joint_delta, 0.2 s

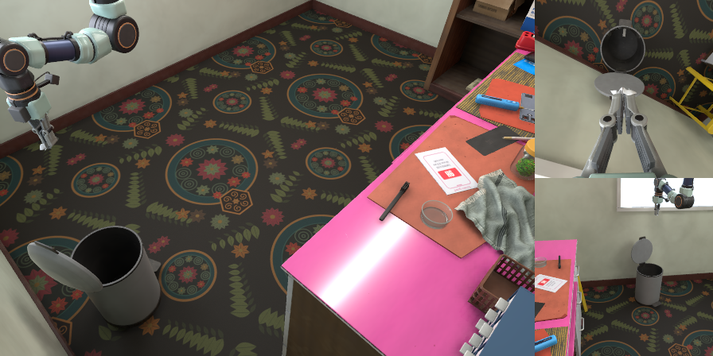R joints 10 -5 117 0 -111 -16, 295 -53 875, 0 0 -100, -10 99 0, 2. Torso joints 346. Base. Camera 826 719 1546, -64 -22 -73, -33 95 0

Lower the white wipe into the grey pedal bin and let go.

R498499500499500502503 B500496495
